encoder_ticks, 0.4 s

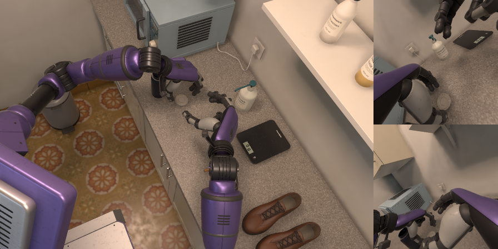R joints 68 6 -52 88 56 -52 74, 805 283 238, -20 86 -47, 98 22 0, 110, tips 26 14 218, 42 149 220, 11 150 219, -17 70 115, -37 68 104. L joints 53 48 -30 106 47 -89 32, 825 467 57, 1 0 -100, -100 0 -1, 88, tips 27 -25 217, 42 -139 219, 11 -139 219, -17 -71 115, -37 -69 104. Torso joints 417. Camera 380 -247 1344, 27 38 -88, 90 -43 8
2823,2111,1457,3045,2681,1457,2892,110,26,14,218,42,149,220,11,150,219,-17,70,115,-37,68,104,2646,2598,1705,3259,2580,1033,2412,88,27,-25,217,42,-139,219,11,-139,219,-17,-71,115,-37,-69,104,417

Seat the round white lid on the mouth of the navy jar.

2823,2111,1457,3044,2682,1457,2891,110,27,14,218,42,150,220,11,150,220,-17,71,116,-37,68,104,2643,2597,1704,3261,2578,1033,2413,83,27,-27,217,42,-137,219,11,-137,219,-17,-71,115,-37,-69,104,417
